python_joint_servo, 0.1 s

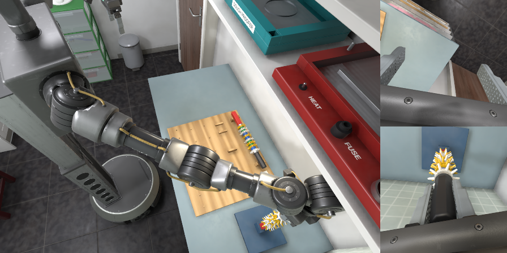R joints 60 48 31 38 -22 -109 53, 481 -788 325, 0 -1 -100, 100 5 0, 28. L joints 150 28 -119 137 -53 37 -162, 350 189 493, 0 0 -100, 0 100 0, 110. Torso joints 928. Base. Camera 144 -731 1017, 30 46 -83, 84 -54 1
right.servo_j([1.043, 0.844, 0.536, 0.661, -0.385, -1.901, 0.933])
right.gripper.move(0.028)
left.servo_j([2.614, 0.489, -2.073, 2.389, -0.926, 0.650, -2.831])
left.gripper.move(0.110)
torso.move(0.928)
base.move(0.000, 0.000, 0.000)

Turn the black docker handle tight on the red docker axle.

right.servo_j([1.019, 0.830, 0.471, 0.704, -0.142, -1.908, 1.225])
right.gripper.move(0.000)
